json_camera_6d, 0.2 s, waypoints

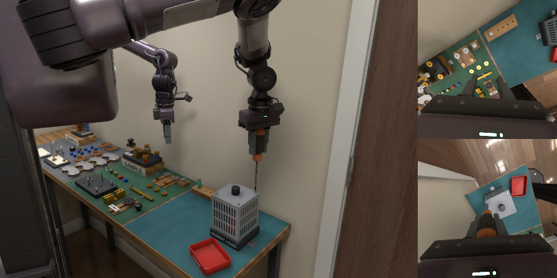R 143 30 888, 1 93 36, -89 17 -41, 29. L -155 -5 1141, 1 94 35, 24 34 -91, 44. Base. Camera 647, -1 -93 -36
{"right": {"position": [0.143, 0.030, 0.888], "rotation": [0.446, 0.317, -0.837, -0.895, 0.172, -0.412], "gripper": 0.029}, "left": {"position": [-0.155, -0.005, 1.141], "rotation": [0.970, -0.097, 0.222, 0.242, 0.340, -0.909], "gripper": 0.044}, "base": [0.000, 0.000, 0.000]}

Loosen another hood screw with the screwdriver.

{"right": {"position": [0.143, 0.030, 0.887], "rotation": [0.001, 0.358, -0.934, -1.000, 0.014, 0.004], "gripper": 0.000}, "left": {"position": [-0.156, -0.005, 1.141], "rotation": [0.970, -0.097, 0.222, 0.242, 0.340, -0.909], "gripper": 0.044}, "base": [0.000, 0.000, 0.000]}
